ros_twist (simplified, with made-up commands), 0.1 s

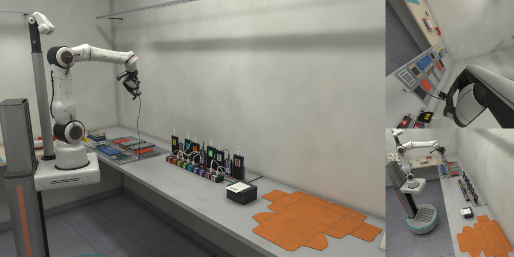R 468 384 1268, 48 17 -86, -34 94 0, 0, tips 24 56 155, 27 73 157, 10 63 90, -14 61 80, -31 59 72. Base. Camera 142 -1616 1538, 32 92 -24, 94 -33 -1

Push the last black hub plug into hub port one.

twist: {linear: {x: 0.005, y: 0.003, z: -0.003}, angular: {x: 0.00, y: 0.00, z: 0.00}}
gripper: {position: 0.000}
thumb: {thumb_x: 0.000, thumb_y: 0.000, thumb_z: 0.000}
index: {index_x: 0.000, index_y: 0.000, index_z: 0.000}
middle: {middle_x: 0.000, middle_y: 0.000, middle_z: 0.000}
ring: {ring_x: 0.000, ring_y: 0.000, ring_z: 0.000}
little: {little_x: 0.000, little_y: 0.000, little_z: 0.000}
cmd_vel: {linear: {x: -0.022, y: 0.067}, angular: {z: -0.01}}
